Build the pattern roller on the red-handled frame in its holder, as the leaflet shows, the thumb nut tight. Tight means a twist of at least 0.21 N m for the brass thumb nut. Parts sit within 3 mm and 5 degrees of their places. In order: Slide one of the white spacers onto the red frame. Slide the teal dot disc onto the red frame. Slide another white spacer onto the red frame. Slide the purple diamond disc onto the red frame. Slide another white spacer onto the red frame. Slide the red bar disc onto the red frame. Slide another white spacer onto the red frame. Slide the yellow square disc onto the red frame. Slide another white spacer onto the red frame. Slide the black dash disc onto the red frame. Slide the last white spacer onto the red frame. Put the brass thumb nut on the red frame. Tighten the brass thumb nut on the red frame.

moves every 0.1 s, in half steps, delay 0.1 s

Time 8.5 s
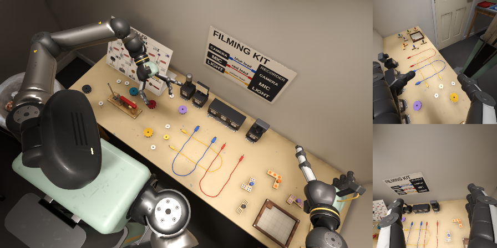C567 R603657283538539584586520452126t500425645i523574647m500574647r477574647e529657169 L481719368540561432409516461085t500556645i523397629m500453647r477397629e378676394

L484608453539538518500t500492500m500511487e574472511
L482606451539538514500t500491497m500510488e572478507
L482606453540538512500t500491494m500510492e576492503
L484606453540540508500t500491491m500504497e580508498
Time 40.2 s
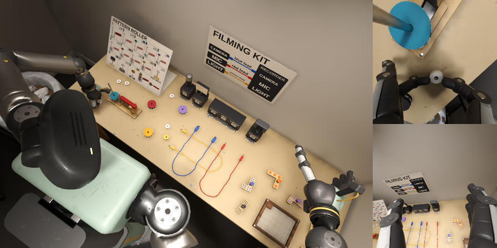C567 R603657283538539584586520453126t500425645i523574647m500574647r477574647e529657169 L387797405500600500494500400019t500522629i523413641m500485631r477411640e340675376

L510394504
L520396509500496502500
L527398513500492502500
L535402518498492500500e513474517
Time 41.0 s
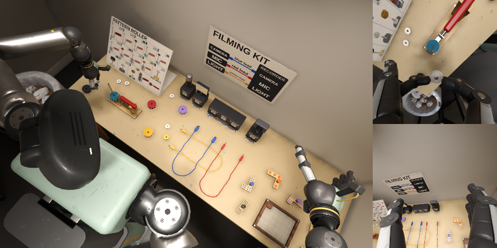C567 R603657283538539584586520453126t500425645i523574647m500574647r477574647e529657169 L399757410501600501502501400019t500522629i523415643m500485631r477416643e338664375

L524518509500496500500
L510516504
L500508500
L496504498
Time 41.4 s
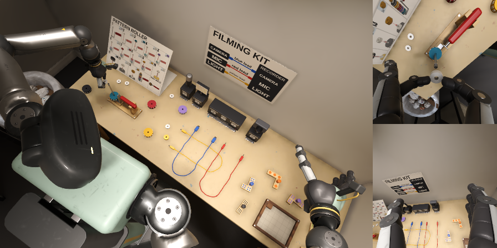C567 R603657283538539584586520453126t500425645i523574647m500574647r477574647e529657169 L405759413500600500506500400019t500522629i523415643m500485631r477416643e345665380

hold
L500500498
L500500498500498500500
hold
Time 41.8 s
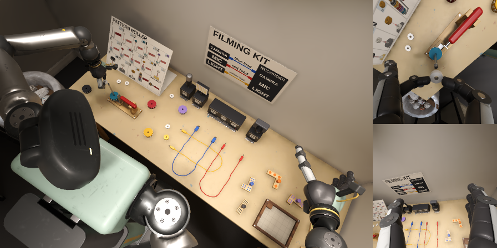C567 R602657283538539584586520453126t500425645i523574647m500574647r477574647e529657169 L405760413500600500506500400019t500522629i523415643m500485631r477416643e344665380

hold
hold
L502500500
L506502500
L510504500
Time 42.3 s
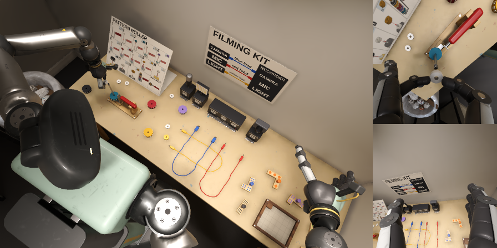C567 R602657283538539584586520453126t500425645i523574647m500574647r477574647e529657169 L405760413500600500507500400019t500522629i523415643m500485631r477416643e345665380

L510504500
L508504500
L506504500
L504506500
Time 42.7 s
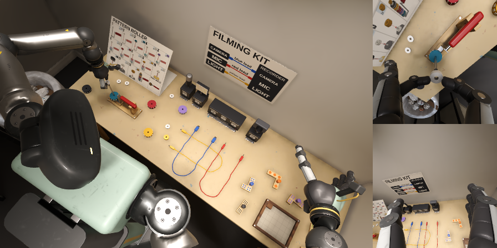C567 R603657283538539584586520453126t500425645i523574647m500574647r477574647e529657169 L407761413500600500507500400019t500522629i523415643m500485631r477416643e347666382

L500510500
L498510498
L498510498
hold
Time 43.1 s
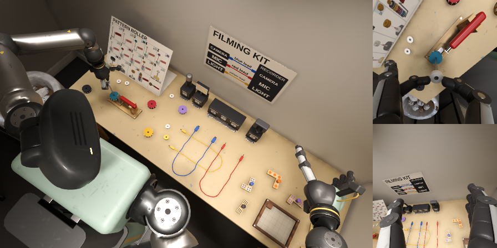C567 R603657283538539584586520453126t500425645i523574647m500574647r477574647e529657169 L408763414500600500507500400019t500522629i523415643m500485631r477416643e348667382

hold
hold
L498504498500500494500
L498512498501500486500
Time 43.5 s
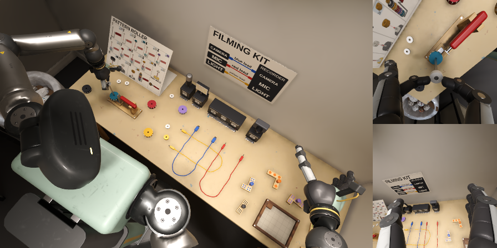C567 R603657283538539584586520453126t500425645i523574647m500574647r477574647e529657169 L408764414500600500507500400019t500522629i523415643m500485631r477416643e348667382

L498520498501500476500
L498526498501500468500
L494534496502500464500
L496534498504500464500
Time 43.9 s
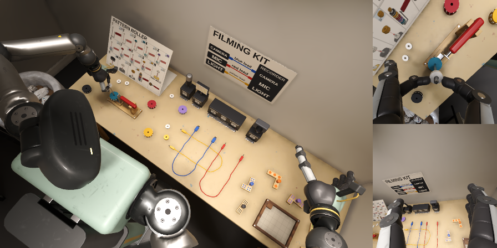C567 R603657283538539584586520453126t500425645i523574647m500574647r477574647e529657169 L408769413519598501507499400019t500521629i523415643m500484631r477416643e340668377

L498532498504500464500
L498530498504500464500
L498532498504500464500
L498532498502500462500
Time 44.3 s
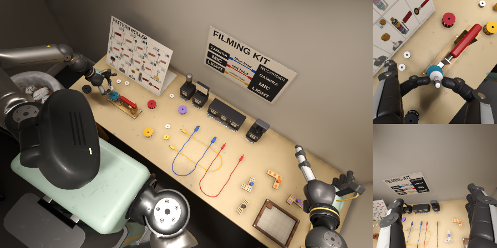C567 R602657283538539584586520453126t500425645i523574647m500574647r477574647e529657169 L408777413543590503506500400019t500521629i523415643m500484631r477416643e332670369

L498532498502500462500
L496532498504498464500
L498532500504498464500
L498532498503500466500
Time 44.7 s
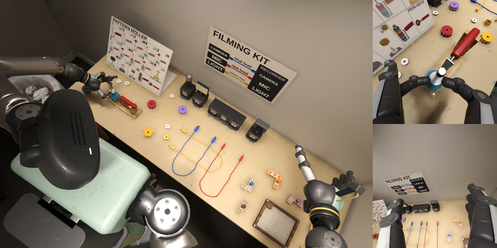C567 R602657283538539584586520453126t500425645i523574647m500574647r477574647e529657169 L408784414565575504506500400019t500521629i523415643m500485631r477416643e330673366

L498534496501500476500
L498536498501500486500t500496498i500496498m500507497r500496498e521526519
L500530500t500498499i500499499m500503499r500499499
L502522500t500501500i500501500m500499500r500501500
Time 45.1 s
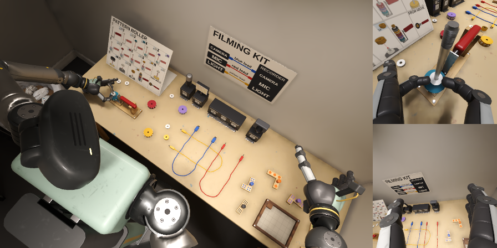C567 R602657283538539584586520453126t500425645i523574647m500574647r477574647e529657169 L408791413576564504506500400019t500521629i523414642m500485631r477414642e333679369

L500512496
Lt500502500i500503502r500500501
Lt500502500i500501501m500498500r500498499
Lt500504500i500499500m500495500r500496498
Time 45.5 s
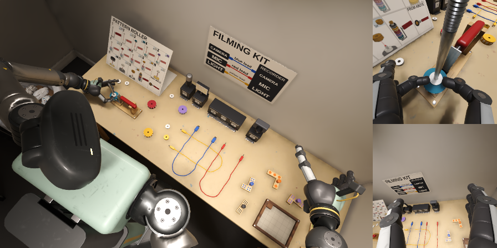C567 R603657283538539584586520453126t500425645i523574647m500574647r477574647e529657169 L408793413576564504506500400021t500522629i523416643m500483631r477416643e335681370

L498498500t500506500i500491494m500490500r500492495
L484488499t500505500i500490493m500492500r500489492
L468474499t500502500i500487490m500496500r500489491
L462444492500496500500r500492493
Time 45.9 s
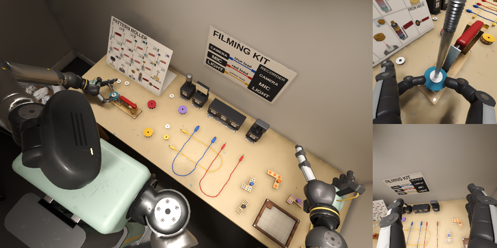C567 R603657283538539584586520453126t500425645i523574647m500574647r477574647e529657169 L406792414576565505506500400034t500527629i523411640m500475631r477407637e334680369

L466412489502492500500i500491493r500493494
L505398486502486502500
L551400484500482502500
L589410484500476502500t500504500i500496497m500496500r500498499
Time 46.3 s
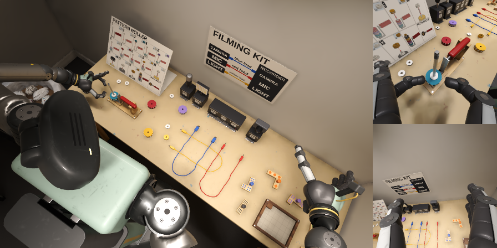C567 R602657283538539584586520453126t500425645i523574647m500574647r477574647e529657169 L404774412575565512515501401035t500527629i523404635m500475631r477399630e324671358

L603430485502472504500t500507501m500493501
L615454483502470504500t500510505i500496497m500490505
L619482481500470502500t500511510i500496496m500489510
L619508481500468502500t500509511m500490511
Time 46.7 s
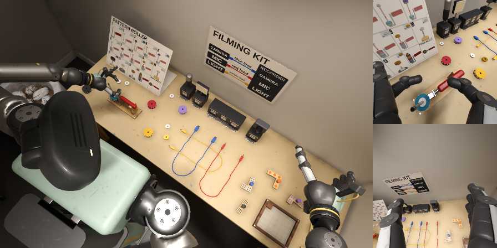C567 R603657283538539584586520452126t500425645i523574647m500574647r477574647e529657169 L427761408569567527535502406050t500534632i523400632m500467634r477397629e322668356

L617530481502468504500i500496497e580546590
L615546483502468504500i500498498e604558595
L611550485502468504500i500496497e622566587
L599550482500472504500e611574561
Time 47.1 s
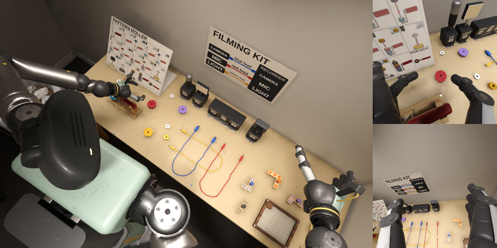C567 R603657283538539584586520452126t500425645i523574647m500574647r477574647e529657169 L452769405559568543556504417066t500542642i523399631m500458643r477397629e339678374

L583540486500478502500i500499499e585588524
L571534487502478502500t500500499e568600499
L581538486502476504500t500501500i500499499e583612488
L603546487500472504500t500501500e607628473
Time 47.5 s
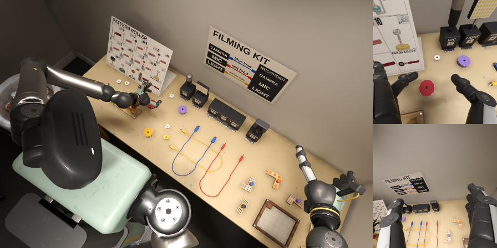C567 R603657283538539584586520453126t500425645i523574647m500574647r477574647e529657169 L470778403549569553570506428066t500542642i523399631m500458644r477397629e359696382

L615550485500470502500e624632455
L617552483500468504500e637618442
L601546484500472504500e631586444
L583542488500476502500e616554451
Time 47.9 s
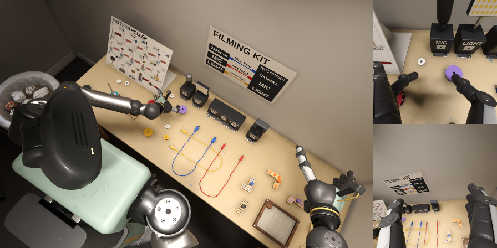C567 R603657283538539584586520452126t500425645i523574647m500574647r477574647e529657169 L495789400534571561584507446067t500543642i523399631m500459644r477397629e384723373

L558534493502484500500e590532462
L538528496502490500500e563522469
L518518501502494500500e535514480
L506510500e517510485
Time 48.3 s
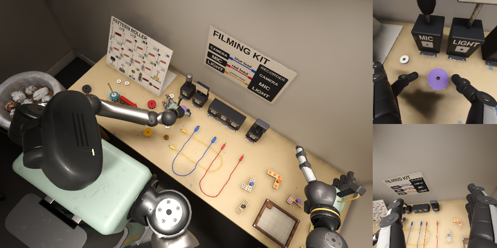C567 R603657283538539584586520452126t500425645i523574647m500574647r477574647e529657169 L506796398526572565589508455067t500543642i523399631m500459644r477397629e403732363

L500504500e504506490
Le502506492
hold
hold
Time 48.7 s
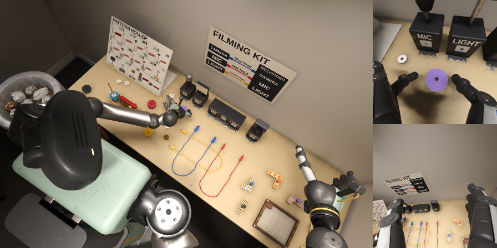C567 R603657283538539584586520453126t500425645i523574647m500574647r477574647e529657169 L507798398525572565589508456067t500543642i523399631m500459644r477397629e405734361

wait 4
L496498500
hold
hold
L498516500
